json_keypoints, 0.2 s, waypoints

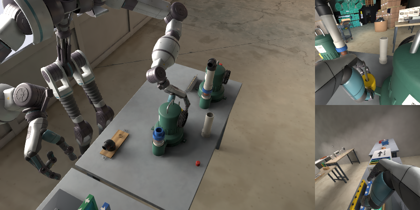R 663 -498 418, 74 21 -64, 26 -96 -1, 35, tips 21 20 153, 22 96 155, 9 55 93. L 614 218 69, 28 -25 -93, -64 -77 1, 46, tips 22 -24 153, 34 -90 155, 9 -90 154. Base. Camera 1171 -657 1125, -45 55 -70, 77 64 1
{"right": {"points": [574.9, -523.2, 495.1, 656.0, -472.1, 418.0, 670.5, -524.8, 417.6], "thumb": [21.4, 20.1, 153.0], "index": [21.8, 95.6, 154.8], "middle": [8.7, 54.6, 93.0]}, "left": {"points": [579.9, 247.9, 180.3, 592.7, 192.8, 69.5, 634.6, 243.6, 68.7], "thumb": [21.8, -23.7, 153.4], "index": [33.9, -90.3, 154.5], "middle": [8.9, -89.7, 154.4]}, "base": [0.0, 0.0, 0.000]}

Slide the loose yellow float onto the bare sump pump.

{"right": {"points": [574.7, -523.3, 495.4, 655.8, -471.9, 418.4, 670.4, -525.1, 418.0], "thumb": [21.6, 19.9, 153.1], "middle": [8.7, 54.0, 92.5]}, "left": {"points": [579.4, 247.6, 173.5, 597.0, 198.0, 62.6, 629.6, 237.7, 62.0], "thumb": [22.2, -38.9, 151.1], "index": [33.2, -83.4, 153.4], "middle": [8.8, -82.6, 152.5]}}
